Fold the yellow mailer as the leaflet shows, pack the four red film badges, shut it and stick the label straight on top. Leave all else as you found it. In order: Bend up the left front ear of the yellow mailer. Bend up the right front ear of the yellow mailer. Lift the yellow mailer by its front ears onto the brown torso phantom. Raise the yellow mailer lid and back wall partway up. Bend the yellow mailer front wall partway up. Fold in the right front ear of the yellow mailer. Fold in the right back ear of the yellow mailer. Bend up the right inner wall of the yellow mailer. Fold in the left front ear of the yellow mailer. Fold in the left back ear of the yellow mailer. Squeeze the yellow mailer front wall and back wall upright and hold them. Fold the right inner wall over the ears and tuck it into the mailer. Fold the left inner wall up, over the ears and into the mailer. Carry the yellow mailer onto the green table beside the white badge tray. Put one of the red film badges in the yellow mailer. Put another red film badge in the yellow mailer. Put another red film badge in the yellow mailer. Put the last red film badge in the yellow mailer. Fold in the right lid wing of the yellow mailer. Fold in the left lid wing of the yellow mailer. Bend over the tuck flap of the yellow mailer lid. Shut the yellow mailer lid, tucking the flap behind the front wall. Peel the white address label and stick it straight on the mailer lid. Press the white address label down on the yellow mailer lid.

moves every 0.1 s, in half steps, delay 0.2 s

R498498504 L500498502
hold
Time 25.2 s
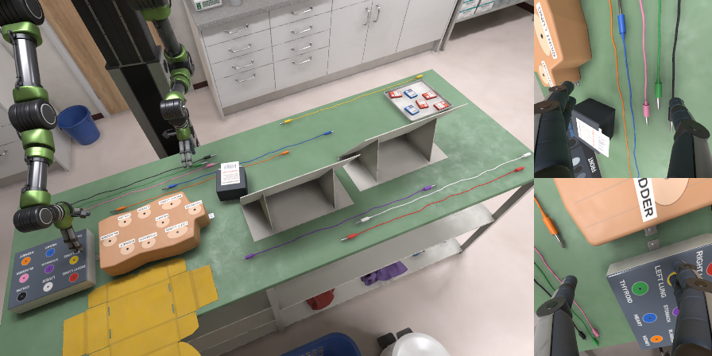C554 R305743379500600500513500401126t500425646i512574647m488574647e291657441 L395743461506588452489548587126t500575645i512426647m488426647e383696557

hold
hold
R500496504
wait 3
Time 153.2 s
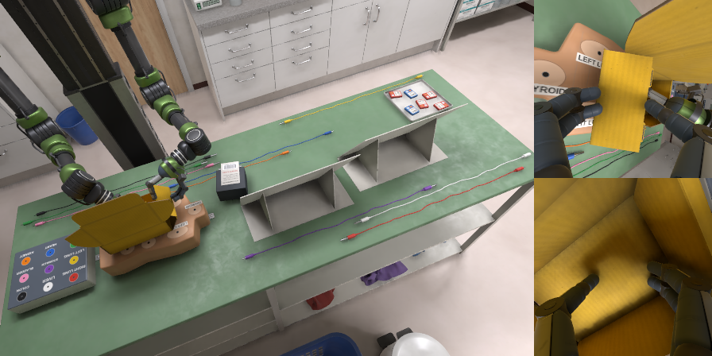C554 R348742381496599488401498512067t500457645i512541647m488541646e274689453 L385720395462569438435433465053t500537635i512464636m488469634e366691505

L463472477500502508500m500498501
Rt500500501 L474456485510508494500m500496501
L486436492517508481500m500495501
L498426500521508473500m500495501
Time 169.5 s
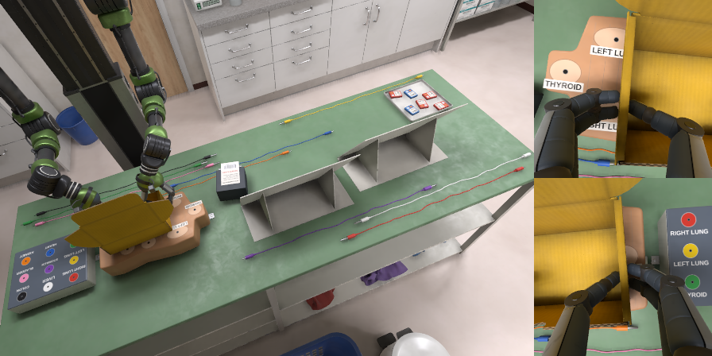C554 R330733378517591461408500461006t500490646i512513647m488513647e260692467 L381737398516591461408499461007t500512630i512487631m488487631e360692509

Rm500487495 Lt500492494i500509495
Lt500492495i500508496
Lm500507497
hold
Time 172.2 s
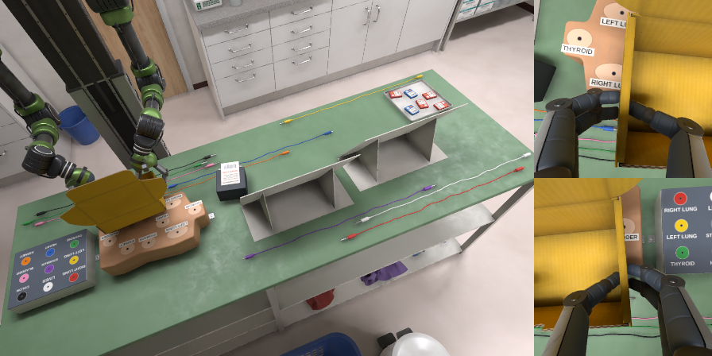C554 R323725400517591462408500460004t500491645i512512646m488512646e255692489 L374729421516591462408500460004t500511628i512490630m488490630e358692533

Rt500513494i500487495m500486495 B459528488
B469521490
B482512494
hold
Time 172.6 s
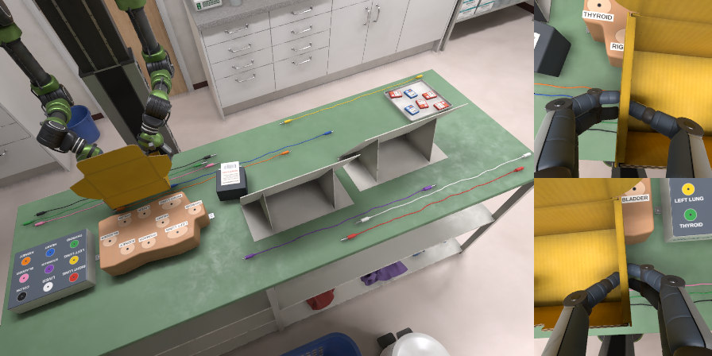C554 R324724424515591460407499464004t500491645i512512646m488512646e258692511 L375728442515590460407499464004t500511628i512490630m488490630e362692551

B501502500
B502506500
B501512500
B500516500
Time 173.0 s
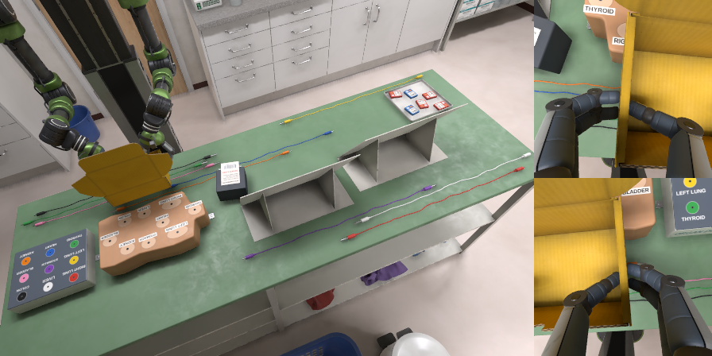C554 R324725422515591461407500464004t500491645i512512646m488512647e259692513 L375729441515591461407500464004t500511628i512490630m488490630e363692552

B498521500
B498525501
B499529501
B500531500
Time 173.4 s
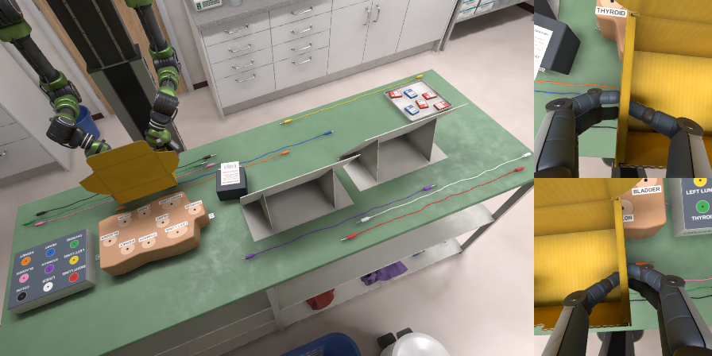C554 R332724427515591461407500464004t500491645i512512646m488512647e267692516 L384729446515591461407500464004t500511628i512490630m488490630e371692556

B500535499
B500539500
B499543500
B499546500
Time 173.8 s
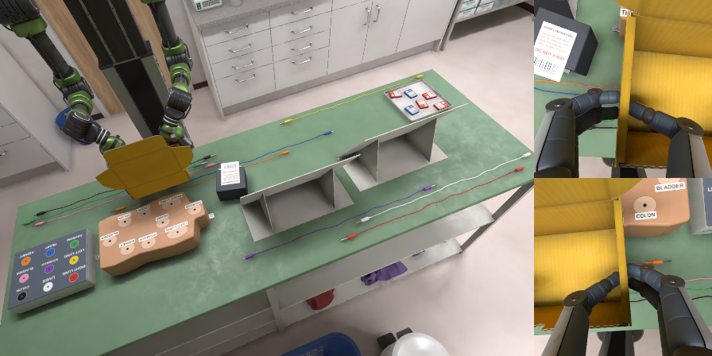C554 R345725432515591461407500464004t500491645i512512646m488512647e281692522 L397729450515591461407500464004t500511628i512490630m488490630e385692561

B499549500
B499552501
B499555501
B499557500
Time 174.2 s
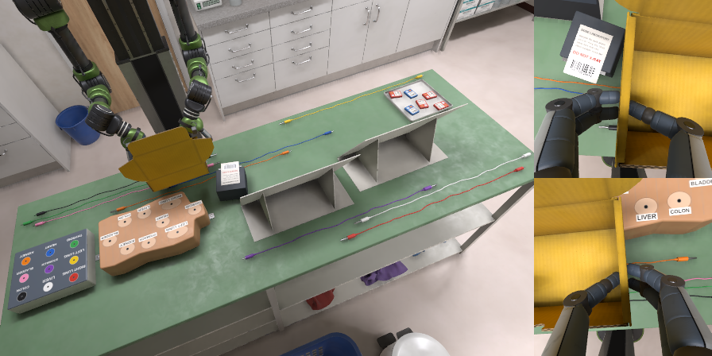C554 R365725440515591461407500464004t500491645i512512646m488512647e300692530 L416729459515591461407500464004t500511628i512490630m488490630e404692570

B499560500
B499562500
B499564500
B499566500
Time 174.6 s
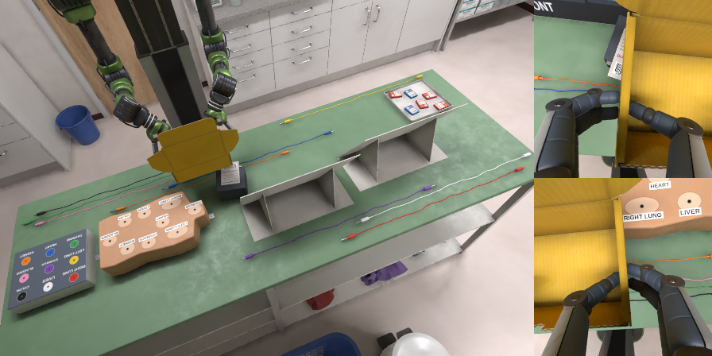C554 R388725450515591461407500464004t500491645i512512646m488512647e323692539 L440729468515591461407500464004t500511628i512490630m488490630e427692579

B499568500
B499570500
B499571500
B499571501
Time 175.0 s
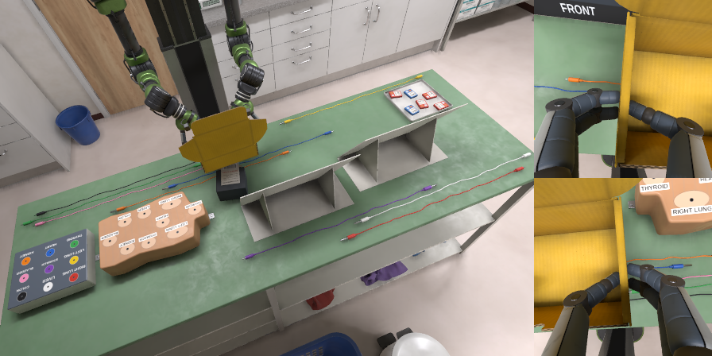C554 R415725461515591461407500464004t500491645i512512646m488512647e350692550 L467729479515591461407500464004t500511628i512490630m488490630e454692590

B499572501
B499573500
B499573500
B499572500
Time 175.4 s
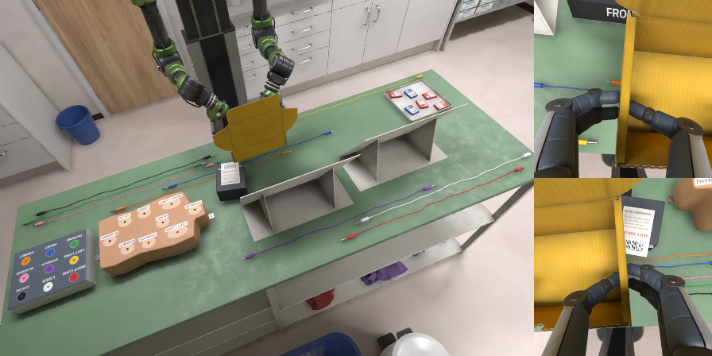C554 R444725473515591461407500464004t500491645i512512646m488512647e378692562 L495729491515591461407500464004t500511628i512490630m488490630e483692602

R500498502 B499572500
B499572500
B499572501
B499570501
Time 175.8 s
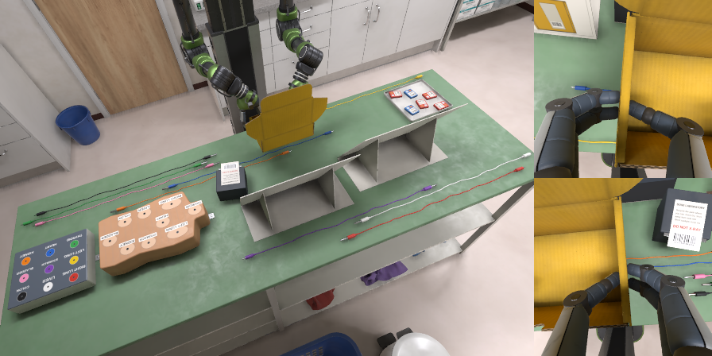C554 R473725485515591461407500463004t500491645i512512646m488512647e407692574 L524729503515591461407500464004t500511628i512490630m488490630e511692614

B499569500
B499568500
B499566500
B499564500
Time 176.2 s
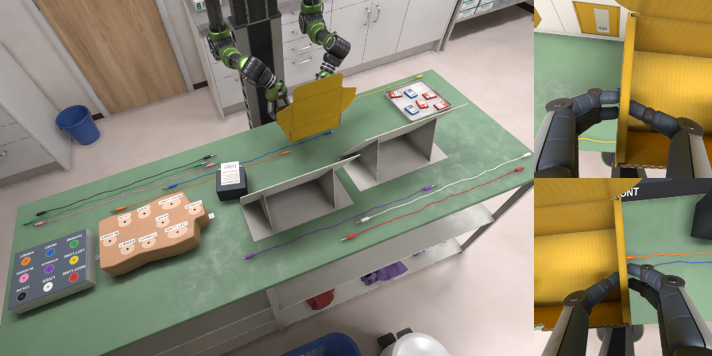C554 R500725496515591461407500463004t500491645i512512646m488512647e434692585 L552729514515591461407499464004t500511628i512490630m488490630e539692625

B499562500
B499560500
B499557500
Lt500493497 B499554500
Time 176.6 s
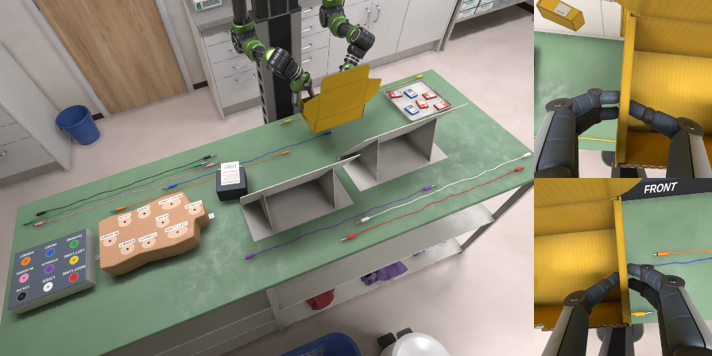C554 R525725506515591461407500463004t500491645i512512646m488512647e459692595 L577729525515591461407499464004t500511628i512490630m488490630e563692636

B499551501
B499549501
B499546500
Rt500512495i500487494m500486494 B499542500
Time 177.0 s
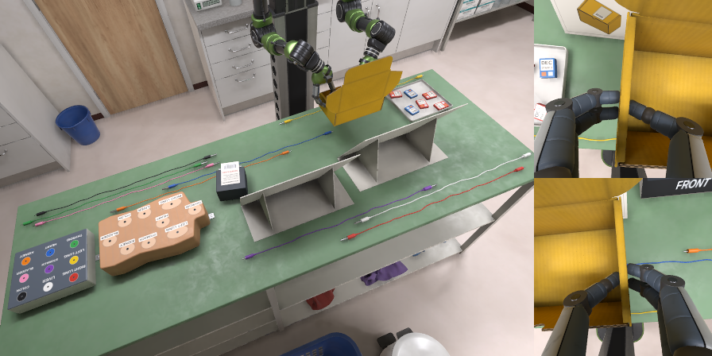C554 R546725515515591461407500463004t500491645i512512646m488512647e480692604 L597729534515591461407499463005t500511628i512490630m488490630e584692644

B499538500
B500535500
B500531500
B500527500
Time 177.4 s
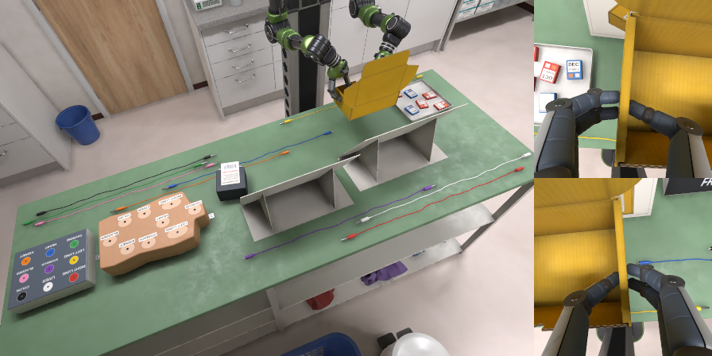C554 R561724522515591461407500463004t500490645i512512646m488512646e495692610 L613729540515591461407499463004t500511628i512490630m488489630e599692651

B499523500
B500519500
B500515500
B500511500
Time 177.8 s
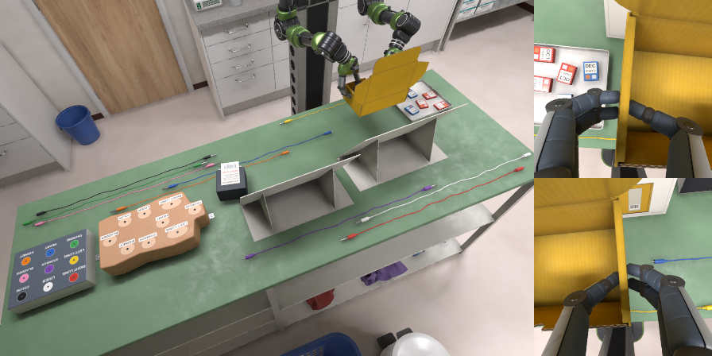C554 R571725525515591461407500463004t500490645i512512646m488512646e505692614 L622729544515591461407499463004t500511628i512490630m488489630e609692655

B499507500
hold
hold
hold
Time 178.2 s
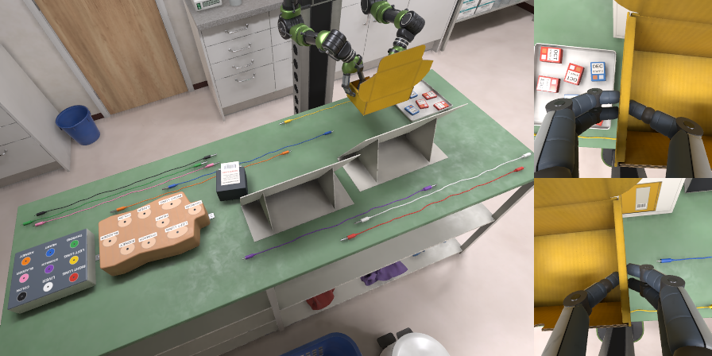C554 R574725527515591461407500463004t500490645i512512646m488512646e508692616 L625729545515591461407499463004t500511628i512490630m488489630e612692656

hold
hold
hold
R492540502 L492540502
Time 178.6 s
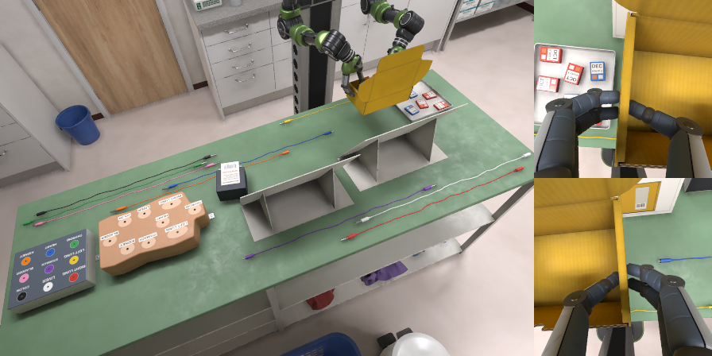C554 R573725527515591461407500463004t500490645i512512646m488512646e508692616 L625729545515591461407500463004t500511628i512490630m488489630e612692656

R482580501 L482580501
R474606501 L474606501
R474604501 L474606499
R480590501 L480592501
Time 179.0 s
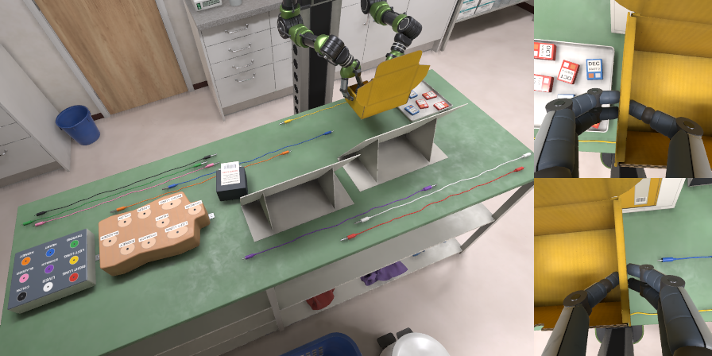C554 R571735526515591461407500463004t500490645i512512646m488512646e507692618 L623739545515591461407499463004t500511628i512490630m488490630e611692657

R486578502 L486576500
R492560502 L492558502
R496546502 L496546502
R498532502 L498534502
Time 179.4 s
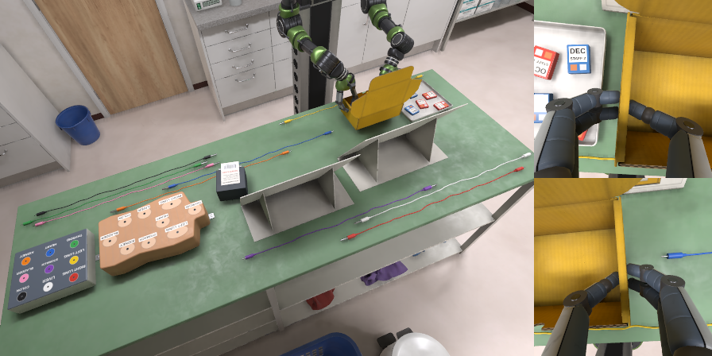C554 R569749526515591461407500463004t500490645i512512646m488512646e506692619 L620753545515591461407500463004t500511628i512490630m488490630e612692657

R500522502 L498524502
R500514502
hold
hold
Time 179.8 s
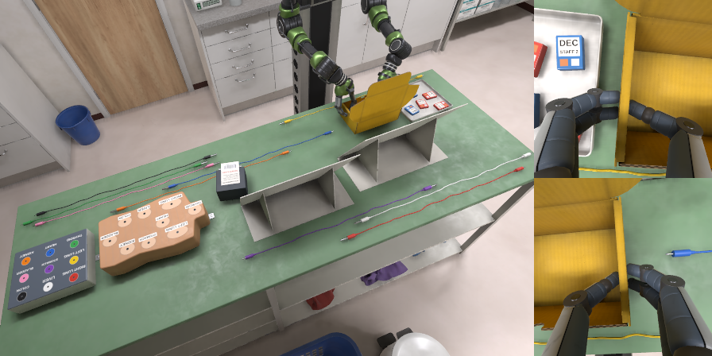C554 R568753526515591461407500463004t500490645i512512646m488512646e506692619 L620758545515591461407500463004t500511628i512490630m488490630e612692657

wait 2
Rt500507497i500493497m500493497 Lt500496498i500504498m500504498
Rt500501500i500499500m500499500 Lt500500499i500501500m500501500
Rt500498500i500501500m500501500 Lt500502500i500499500m500499500
Rt500497500i500503500m500503500 Lt500503500i500497500m500497500
Rt500496500i500503500m500503500 Lt500503500i500496500m500496500
Rt500491500i500508500m500508500 Lt500508500i500491499m500492499
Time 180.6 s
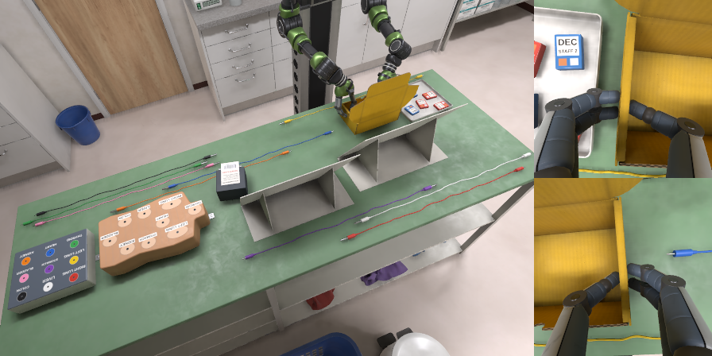C554 R569754526515591461407500463008t500489646i512514646m488514647e506692619 L620758545515591461407499463008t500513629i512488631m488488631e612692657

Rt500483500i500516500m500515500 L500500502t500515501i500484500m500484500
Rt500484500m500514500 Lt500515500i500485500m500485500
Ri500509500 Lt500510500
Lt500505500
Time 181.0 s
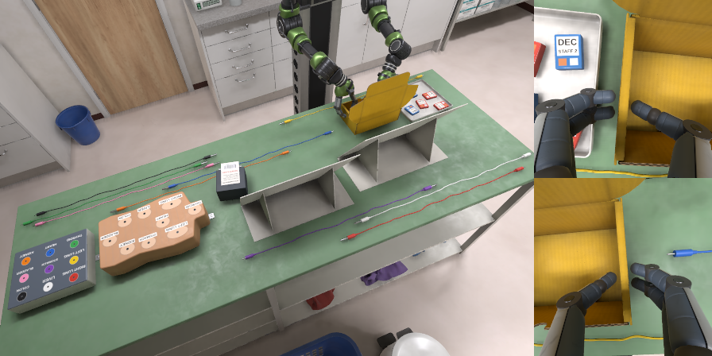C554 R569754526515591461407500463031t500476646i512525647m488524647e506692619 L620758545515591461407500464030t500524629i512477631m488477630e612692657

hold
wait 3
R498494502 L500494502
R498488504 L498488504
R496474508 L496474508
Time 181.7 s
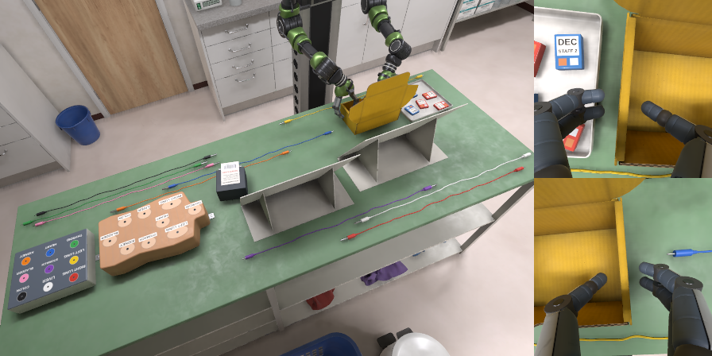C554 R569754526515591461407500463044t500469646i512530646m488531647e506692619 L620758545515591461407500463045t500531629i512470631m488470630e612692657

R496456512 L494456512
R495434518 L494436516
R493418522 L493418520
R493424520498502500500 L493424518
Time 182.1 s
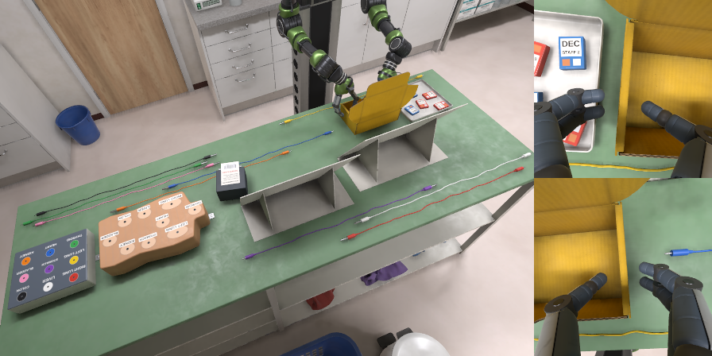C554 R568749527515591461407500463044t500469646i512530646m488531647e505692621 L620753546515591461407500463045t500531629i512470631m488470630e611692659

R494450514 L494450514
hold
hold
hold
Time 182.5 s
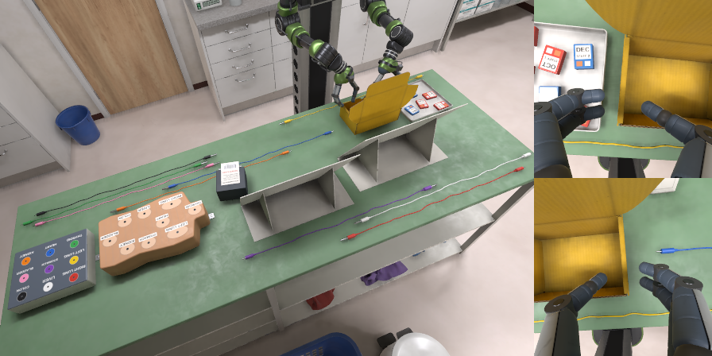C554 R567738530515590460407500464044t500469646i512530646m488531647e504691623 L619742548515591461407500463045t500531629i512470631m488470630e611692662

hold
L500498502
Lt500506506i500495506m500494506
Lt500520514i500481514m500481514
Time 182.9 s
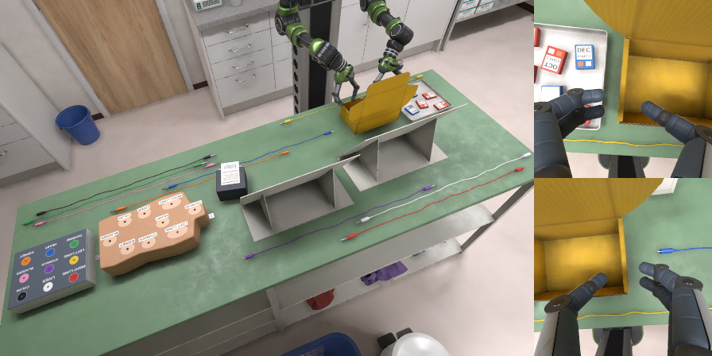C554 R567738530515591460407500464044t500469646i512530646m488531647e504691623 L619742548515591461407500463045t500531629i512470631m488470630e611692662

Lt500534516i500467516m500467516
Lt500533510i500464509m500464509
Lm500476503
Lt500512499i500489499
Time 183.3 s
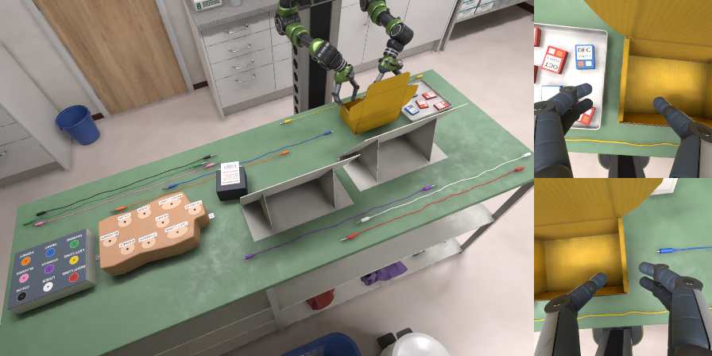C554 R567738530515591460407500464044t500469646i512530646m488531647e504691623 L619742548515591461407500463109t500563646i512437647m488437647e611692662

Lm500497500
Li500499500
R496500500t500496500i500504500m500504500 L506496502500502498500t500496500i500505500m500504500
R482500497504498496500t500492500i500508500m500508500 L540488499498506496500t500487500i500512500m500512500
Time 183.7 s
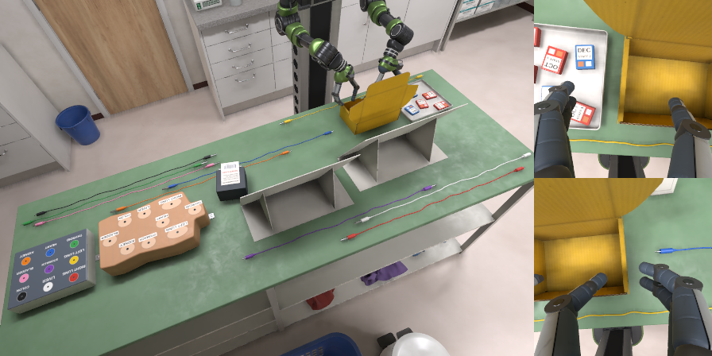C554 R567738530515591460407500464044t500469646i512530646m488531647e504691623 L619742548515591461407500463126t500575645i512426646m488426647e611692662

R466502491506496492500m500507500 L580480496496512492500i500512500
R454502487508494490500 L610482495494516490500t500489500i500511500m500510500
R448504485510494488500 L624490494496518490500t500489500i500511500m500510500
R448504483510492488500 L628496494496518490500t500488500i500511500m500511500
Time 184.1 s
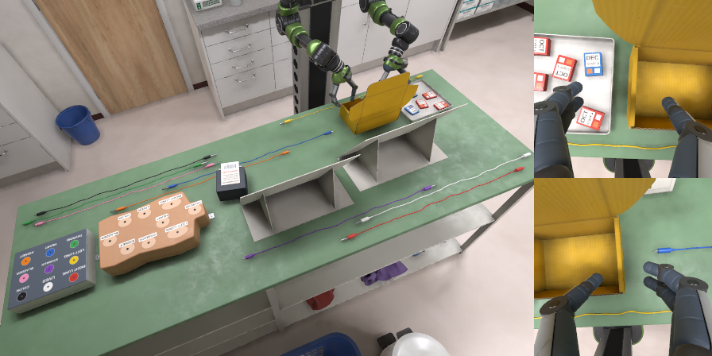C554 R563738529519591463407504462058t500462646i512537646m488537647e505692623 L629740548516589458405502469106t500562646i512440647m488439647e611692659

R446504484510494490500 L628506494496518488500t500489500i500511500m500510500
R446504484508494490500 L628550494496518488500t500489500i500511500m500510500
R448504485508494490500 L620590497496516488500t500488500i500512500m500511500
R464502491 L586586500496512492500t500490500i500510500m500511500
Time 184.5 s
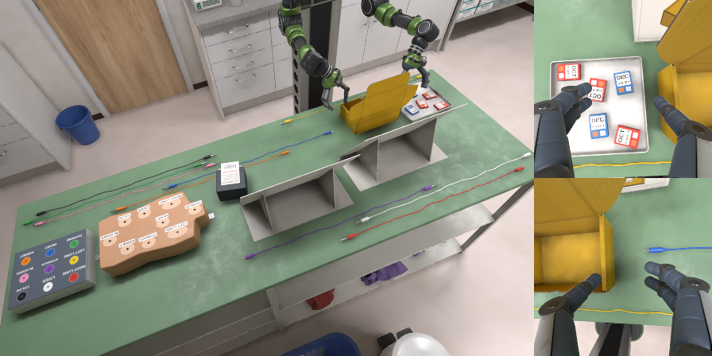C554 R554739526526591469410512459059t500461646i512538646m488538647e508692621 L650742546516587454402507479079t500548646i512453647m488451647e614692650

R480500495 L546552501t500495500i500505500m500504500
Lt500497500i500503500m500505500
R496498504502500500500 Lt500497500i500502500m500502500
Lt500492499i500506499m500506499
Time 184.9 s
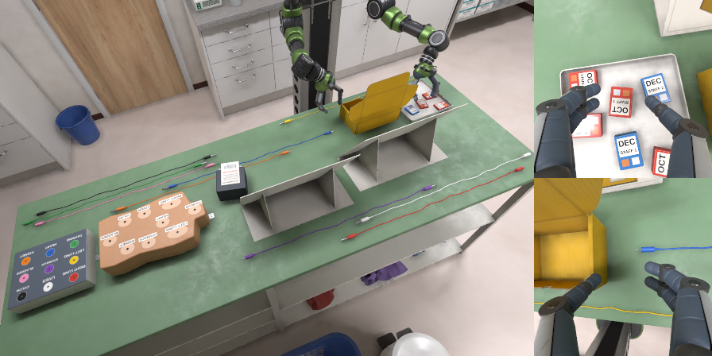C554 R550740524530591471411516458059t500461646i512538646m488538647e509692619 L661753546516586451402509484062t500539646i512461647m488460647e618692645

Lt500498500i500502500m500502500
R500500500 Lt500502500i500499500m500501500
L500512502i500498500
L502536504
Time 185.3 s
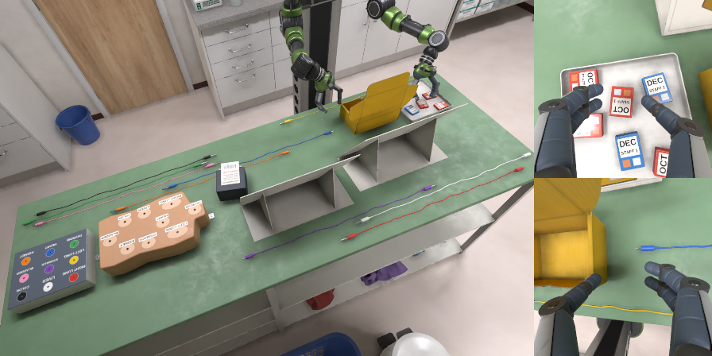C554 R550739525530591472411516458059t500461646i512538646m488538647e509692619 L661753546517586452402510484055t500536646i512464647m488463647e618692645

L502550506
L500552506
L500536504
L498520502
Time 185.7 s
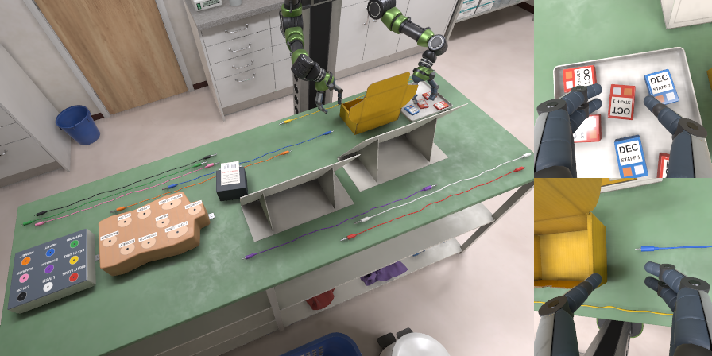C554 R550740524530591472411516458059t500461646i512538646m488538647e509692619 L662760546516586451402510484058t500538646i512463646m488463647e619692644

hold
hold
hold
Lt500492500i500508500m500509500
Lt500488500i500512500m500512500
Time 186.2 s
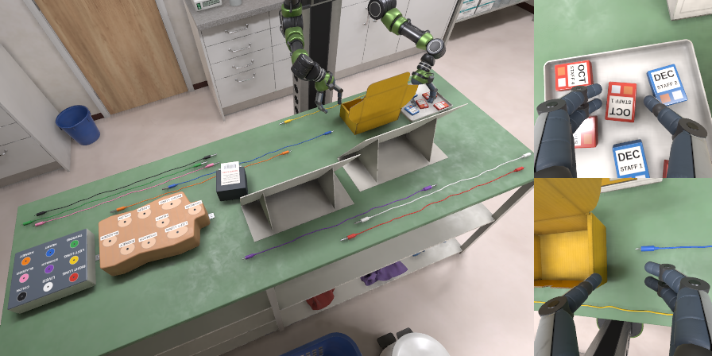C554 R550740525530591472411516458059t500461646i512538646m488538647e509692619 L661762546516586451402510484057t500538645i512463646m488463647e619692643

Lt500495500i500504500m500504500
Lt500495499i500504499m500504499
L500500502t500491498i500507499m500508498
Lt500486496i500511498m500512497
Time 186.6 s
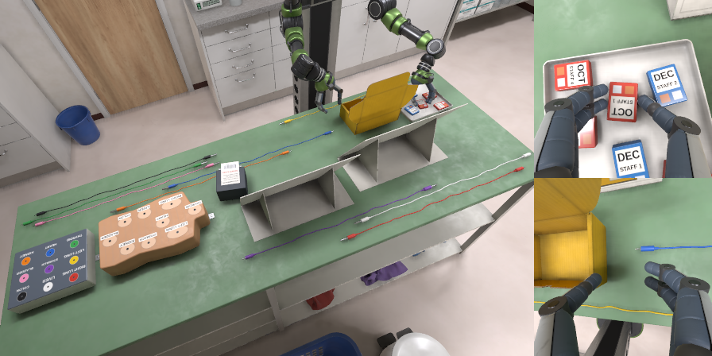C554 R550740524530591472411516458059t500461646i512538646m488538647e509692619 L661762546516586451402510484042t500530645i512471646m488471647e619692643

hold
Lt500493498i500504499m500510498
Lt500498500i500498501m500508499
hold
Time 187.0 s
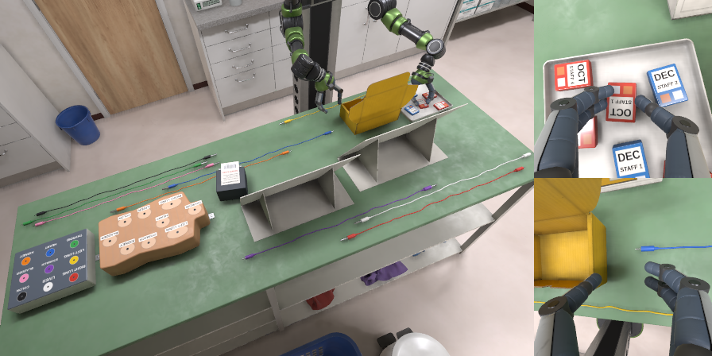C554 R550740524530591472411516458059t500461646i512538646m488538647e509692619 L661762546517586452402510484032t500525644i512481645m488472646e619692643

hold
L500474502t500496499
L496444500
L480406499492496496500
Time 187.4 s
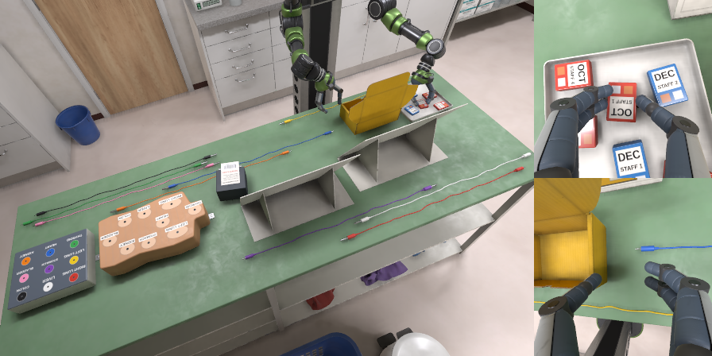C554 R550740524530591472411516458059t500461646i512538646m488538647e509692619 L661762546517586452402510484034t500526645i512478646m488472647e619692644

L454388497482490493500
L414402494472486487500t500495499i500501499
L380430491466482485500t500493499i500502499m500509498
L352462488461480483500t500492498i500503499m500510498
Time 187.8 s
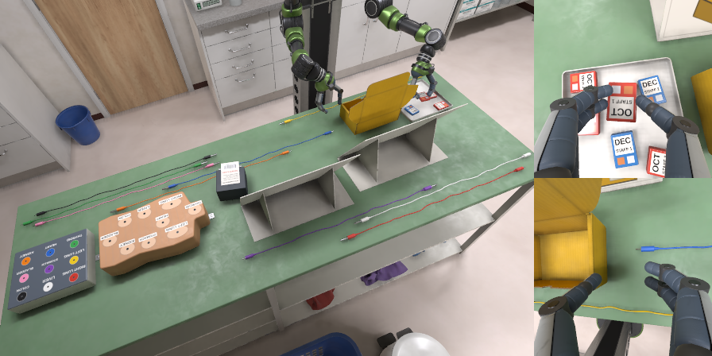C554 R550740524530591472411516458059t500461646i512538646m488538647e509692619 L656746545522581446403512479034t500526645i512478646m488472647e613692651

L339484483464482485500t500491498m500511498
L337496469474486491500i500503499m500512497
L339502453488490498500t500490498i500503500m500514497
L342508436500494504500t500491498i500502500m500512497
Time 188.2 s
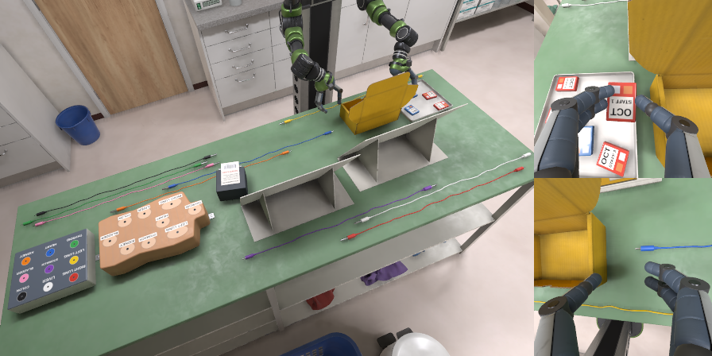C554 R549739525530591472411516458059t500461646i512538646m488538647e509692619 L631741542535568436407516466032t500525645i512481645m488472647e609691667

L346514430508498508500t500493498i500500501
L368524438516498512500t500495499i500498501m500510498
L397536451522498515500t500497499i500497501m500509498
L433564468533496519500t500498500i500496501m500508499
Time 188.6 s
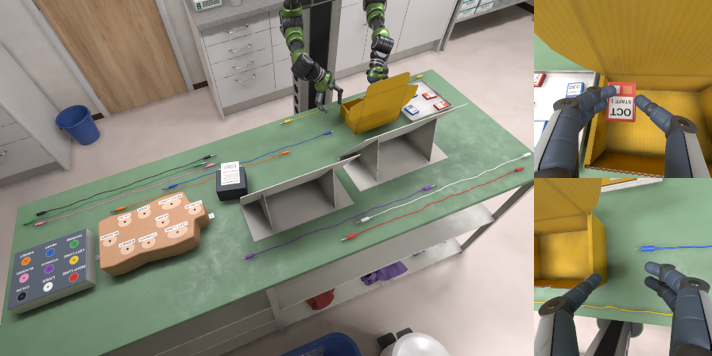C554 R550740524530591472411516458059t500461646i512538646m488538647e509692619 L607743531535571439408514463031t500525645i512482645m488471647e613692657

L459588481537496523500m500507499
L482590493531496519500
L492572498
L498542502
